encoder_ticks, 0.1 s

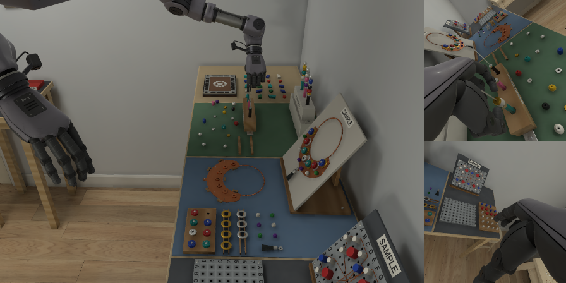R joints -17 71 133 38 -62 46, 430 -399 373, 0 0 -100, 100 0 0, 96, tips 15 -12 123, 26 105 124, 5 106 125, -16 106 122, -40 102 103. L joints 9 45 55 87 -75 -95, 377 540 103, 1 -4 -100, -51 86 -4, 15, tips 15 -25 108, 23 -67 110, 5 -44 73, -11 -40 65, -27 -38 58. Torso joints 783. Base. Camera 942 -742 777, -42 72 -55, 87 49 -1
1851,2852,3558,2486,1341,2575,96,15,-12,123,26,105,124,5,106,125,-16,106,122,-40,102,103,2153,2556,2674,3034,1198,963,15,15,-25,108,23,-67,110,5,-44,73,-11,-40,65,-27,-38,58,783,0,0,2048

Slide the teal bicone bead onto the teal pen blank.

1850,2852,3558,2486,1341,2575,96,15,-12,123,26,105,124,5,106,125,-16,106,122,-40,102,103,2152,2557,2676,3035,1198,964,15,15,-26,108,22,-67,109,5,-44,74,-12,-40,65,-27,-38,59,783,0,0,2048
